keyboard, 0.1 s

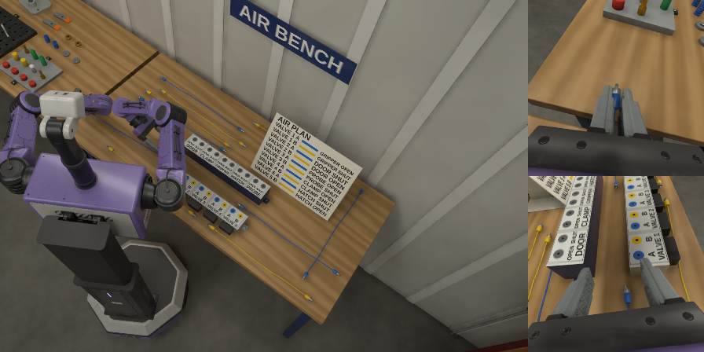R -272 1544 974, 72 57 -40, -49 0 -87, 64. L -684 1618 1206, -71 57 41, 49 0 87, 13. Base. Camera 1657, 9 87 48, 99 -11 0

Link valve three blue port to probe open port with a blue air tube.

R> a1 f10 L> a1 x13
